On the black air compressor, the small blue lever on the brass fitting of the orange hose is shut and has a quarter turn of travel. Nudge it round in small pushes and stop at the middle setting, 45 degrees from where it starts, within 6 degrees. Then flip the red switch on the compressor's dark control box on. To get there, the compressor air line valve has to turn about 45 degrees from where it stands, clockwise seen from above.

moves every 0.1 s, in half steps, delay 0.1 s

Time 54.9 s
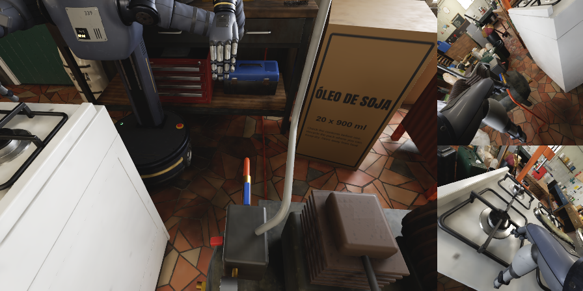C547 R367578353500600500490500400096t515488623i521606624m504606625r487607622l472604602e302559412 L495584410500600500510500600096t515512623i521394624m504394625r487393622l472396602e508590491

hold
Lt507496501i500497499m500499500
Lt537473501i501491496m500491499r500496499
Lt558443487i503475486m500478495r499487495l497496497
Lt552417467i505469479m500461482r496472485l494491493
Lt513410453i505469475m500464479r495469480l490484486
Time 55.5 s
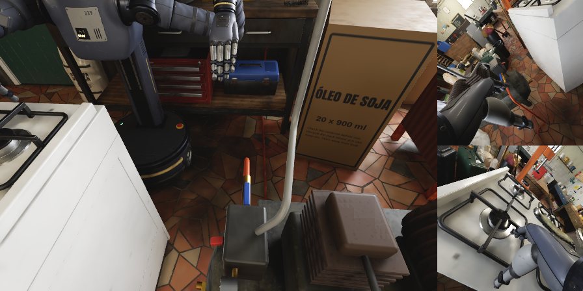C547 R367579353500600500490500400096t515488623i521606624m504606625r487607622l472604602e302559412 L495584410500600500510500600090t549490624i522386621m504384624r487389620l471395602e508590491

Lt487436462m500480487l491484485
Li501497496m501492493r499491492l494492492
Lt488490495i498505505m500501500l497497497
Lt495505505i493529523m500522513r501512509l499501500
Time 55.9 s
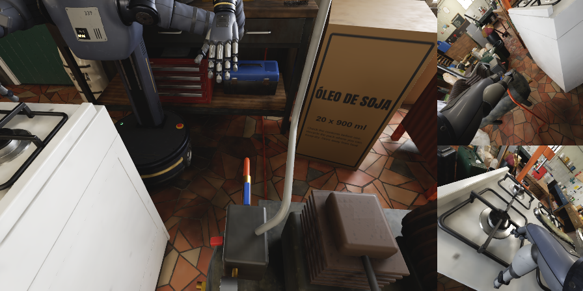C547 R367579353500600500490500400096t515488623i521606624m504606625r487607622l472604602e302559412 L495584410500600500510500600033t563402577i527357597m504351606r483358601l462382591e508590491

Lt492520512i490560529m499575515r502551520l502523512
Lt482535511i493581521m501600480r505590498l510563506
Lt471544501i497564507m502578459r506587460l515576477
Lt471538493i500534498m502536459r505552449l512554456
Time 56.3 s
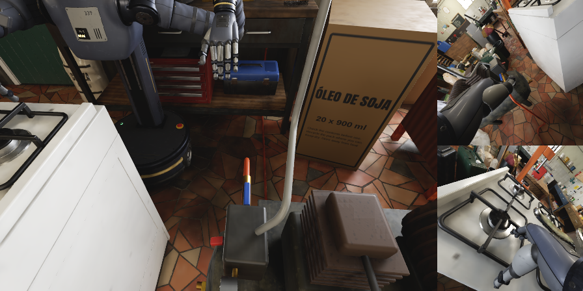C547 R367579353500600500490500400096t515488623i521606624m504606625r487607622l472604602e302559412 L495584410500600500510500600000t551416588i517412628m504421620r485408620l465408605e508590491

Lt481524493l508519462
Lt489512496i500503499m501502493l504502486
Lt498503499m501501494r500500495l501500495
L501500498t497503499i500506498m500500495
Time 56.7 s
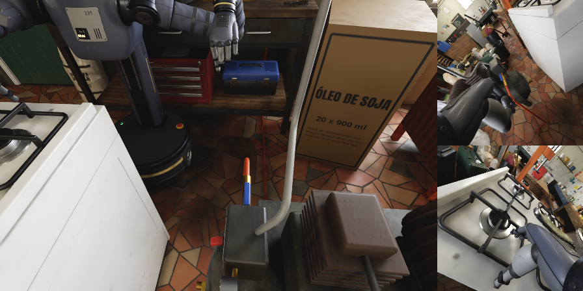C547 R367579353500600500490500400096t515488623i521606624m504606625r487607622l472604602e302559412 L495584410500600500510500600000t524453581i517446626m506456579r490460570l478462562e508590491

L502502492497500501500
L508504482494500504500
L514508469491500508500i500502499e495514488
L518512457490498512500i500501500e494522479
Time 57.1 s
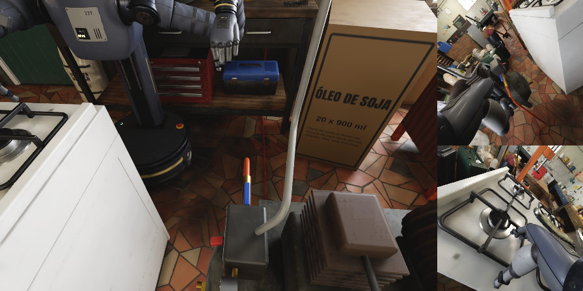C547 R367579353500600500490500400096t515488623i521606624m504606625r487607622l472604602e302559412 L496585408498600498510502600000t521456580i517452624m506456574r490460566l478462560e508590490

L522518444487498515500i500501500e493524477
L526522433483498513500i500501500e491526474
L529528423481496513500i500499500e489528469
L531534415481496513500i500499500e487530462
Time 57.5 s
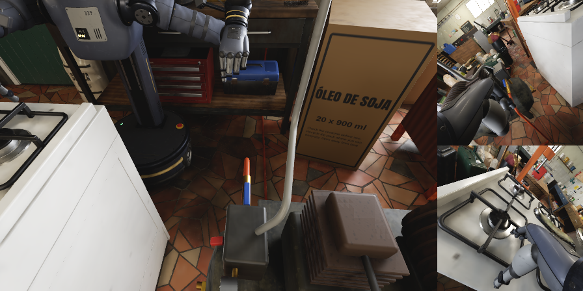C547 R367579353500600500490500400096t515488623i521606624m504606625r487607622l472604602e302559412 L500588396489599489508512599000t521456580i517453624m506456574r490460566l478462560e507595485

L529540409480494510500e484530457
L527544402479494508500i500498501e484528453
L524548399479494506500i500498501e481526448
L522550398482494503500e480522443
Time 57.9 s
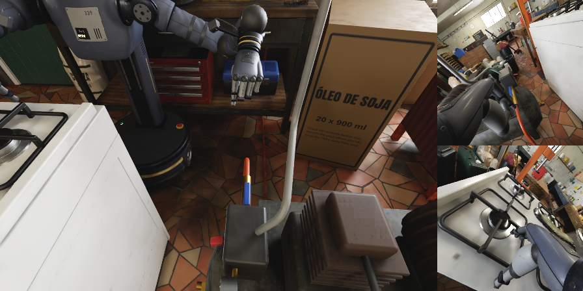C547 R367579353500600500490500400096t515488623i521606624m504606625r487607622l472604602e302559412 L506597376481595475503526597000t521457580i518454624m506456574r490460566l478462560e504600476

L518550399484492499500e481516441
L513548401483492495500
L508542408485494489500
L506536416487494488500e483500448
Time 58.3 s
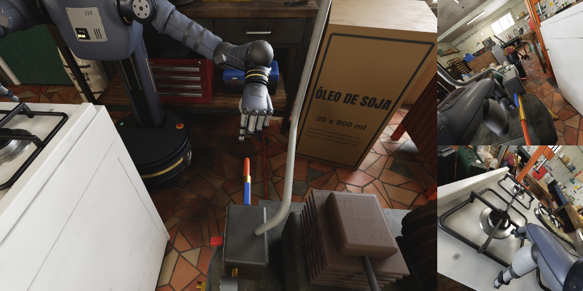C547 R367579353500600500490500400096t515488623i521606624m504606625r487607622l472604602e302559412 L511607353483591463499537593000t521456580i518453624m506456574r490460566l478462560e500603463

L503530423489496488500e486494453
L504524436492496487500e486494458
L503518446492496487500e488496465
L501512458494496487500e490496474
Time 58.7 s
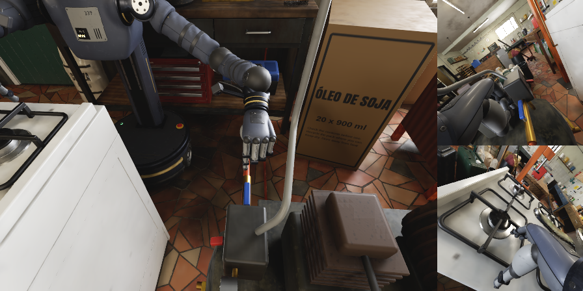C547 R367579353500600500490500400096t515488623i521606624m504606625r487607622l472604602e302559412 L512614337492590457500543590000t521456580i518453624m506456574r490460566l478462560e496602453

L502506469495498490500e492496480
L502502482496498494500e495496488
L501502492
hold
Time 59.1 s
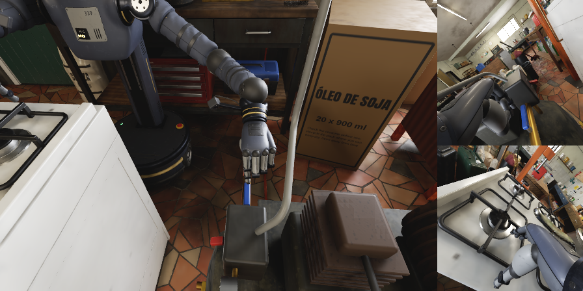C547 R367579353500600500490500400096t515488623i521606624m504606625r487607622l472604602e302559412 L513616329499588453501547588000t521456580i518453624m506456574r490460566l478462560e495601448

hold
L501500498
L507510490
L516524478
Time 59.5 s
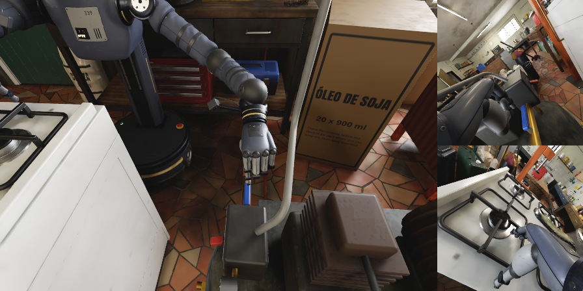C547 R367579353500600500490500400096t515488623i521606624m504606625r487607622l472604602e302559412 L513616329499588453501547588000t521456580i518453624m506456574r490460566l478462560e495601447

L518536470
L518540470
L511540480
L502532492
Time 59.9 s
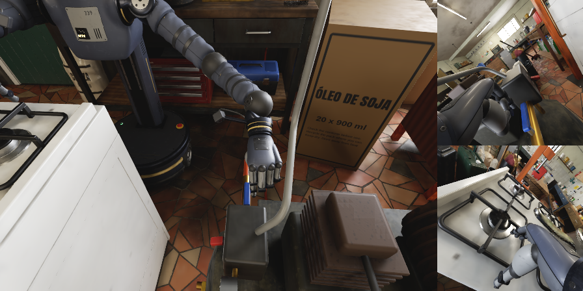C547 R367579353500600500490500400096t515488623i521606624m504606625r487607622l472604602e302559412 L517623323499588453501547588000t521456580i518453624m506456574r490460566l478462560e490601440

L494520500501502498500
L485508501501504498500
L480502502500506500500
L480500502
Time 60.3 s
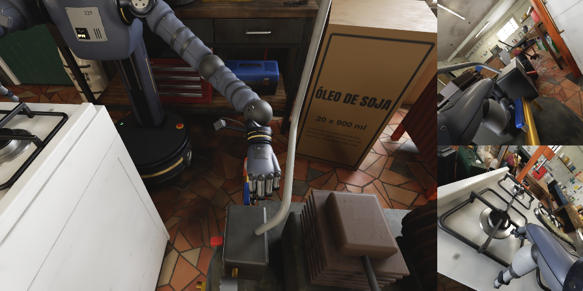C547 R367579353500600500490500400096t515488623i521606624m504606625r487607622l472604602e302559412 L516628322499588453503547588000t521456580i518452624m506456574r490460566l478462560e488602439

L475500500499506502500i500501500
L468500500
L466500500500506500500
L475500498i500504499
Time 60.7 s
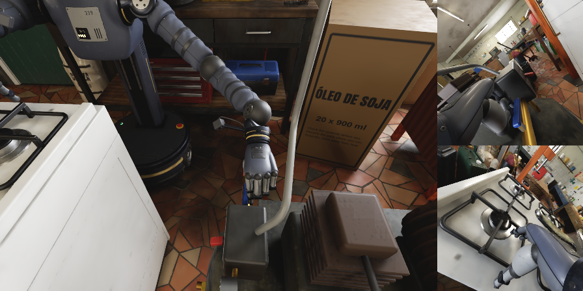C547 R368579353500600500491500400096t515488623i521606624m504606625r487607622l472604602e302559412 L514628323498588453505547588000t521456580i517449625m506456574r490460566l478462560e488603440

L489500494
L500500494501502503500i501504499
L501500496
L500500500
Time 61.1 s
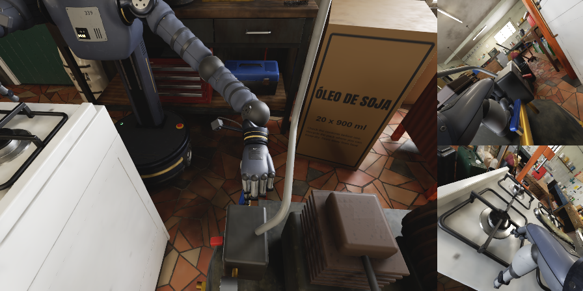C547 R367578353500600500490500400096t515488623i521606624m504606625r487607622l472604602e302559412 L513628322497588453507547588000t521456580i517453624m506456574r490460566l478462560e488603438

hold
R500500500 L498500499
R500500500 L497500501
Li499500500
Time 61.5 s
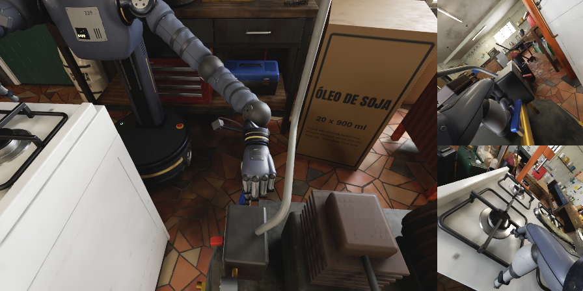C547 R367579353500600500490500400096t515488623i521606624m504606625r487607622l472604602e302559412 L513628322496588453507547588000t521456580i518454624m506456574r490460566l478462560e487602438

L490500505500504500500
L481502507500506500500i499500500
L474502509500508500500i500501500
L468500509502508501500
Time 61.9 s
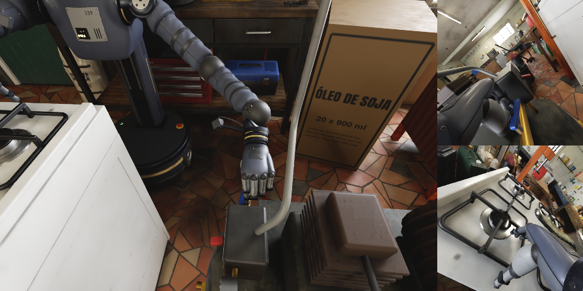C547 R368579353500600500491500400096t515488623i521606624m504606625r487607622l472604602e302559412 L512628323496588453508547588000t521456580i517449625m506456574r490460566l478462560e488603439

L470500507502506501500
L478502503i501506498
L491502495i501507498
L501502490i501507498
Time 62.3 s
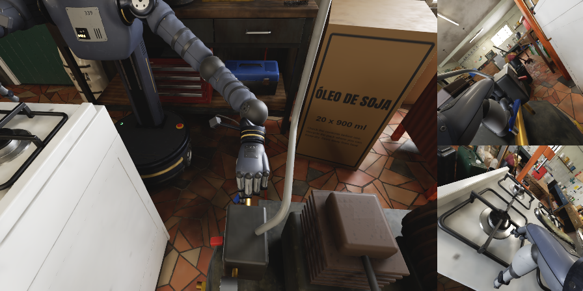C547 R367579353500600500490500400096t515488623i521606624m504606625r487607622l472604602e302559412 L509628324495588453511547588000t521456580i517449625m506456574r490460566l478462560e488604441

R500500500 L502502494i501506498
L501500498
R500498500
hold
